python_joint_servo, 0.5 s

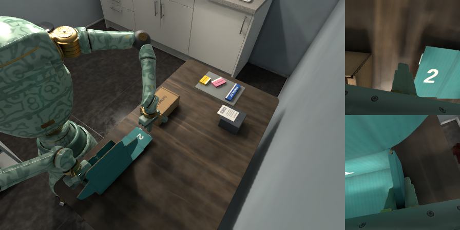R joints 77 14 -111 95 53 -75 118, 482 4 24, 49 14 -86, 15 -99 -7, 9. L joints 85 69 -113 102 98 -62 60, 411 381 32, 2 -10 -100, 14 -99 10, 0. Torso joints 314. Base. Camera 919 33 945, -43 44 -79, 68 74 4
right.servo_j([1.347, 0.236, -1.934, 1.666, 0.924, -1.303, 2.059])
right.gripper.move(0.009)
left.servo_j([1.486, 1.209, -1.968, 1.779, 1.710, -1.083, 1.039])
left.gripper.move(0.000)
torso.move(0.314)
base.move(0.000, 0.000, 0.000)

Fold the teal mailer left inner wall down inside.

right.servo_j([1.344, 0.219, -1.940, 1.655, 0.929, -1.335, 2.067])
right.gripper.move(0.000)
left.servo_j([1.426, 1.242, -1.895, 1.756, 1.912, -0.942, 0.784])
